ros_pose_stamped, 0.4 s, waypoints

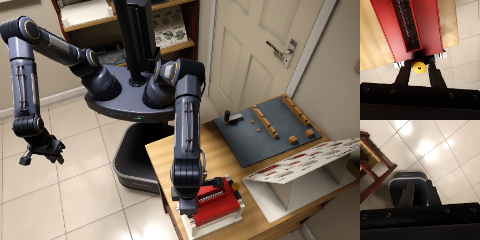R 504 -149 112, 0 0 -100, 5 -100 0, 24. L 597 387 171, 0 0 -100, 97 24 0, 34. Base. Camera 875 444 969, -60 -15 -79, -21 98 -3
right_pose: {position: {x: 0.5036, y: -0.1490, z: 0.1116}, orientation: {x: 1.000, y: 0.024, z: 0.000, w: 0.001}}
right_gripper: {position: 0.0236}
left_pose: {position: {x: 0.5966, y: 0.3868, z: 0.1709}, orientation: {x: -0.616, y: -0.788, z: 0.000, w: 0.001}}
left_gripper: {position: 0.0336}
base: {forward: 0.0000, left: 0.0000, turn_left: 0.000}

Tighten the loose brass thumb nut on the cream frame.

right_pose: {position: {x: 0.5036, y: -0.1491, z: 0.1117}, orientation: {x: 1.000, y: 0.024, z: 0.001, w: 0.001}}
left_pose: {position: {x: 0.5963, y: 0.3865, z: 0.1710}, orientation: {x: -0.242, y: -0.970, z: 0.001, w: 0.000}}
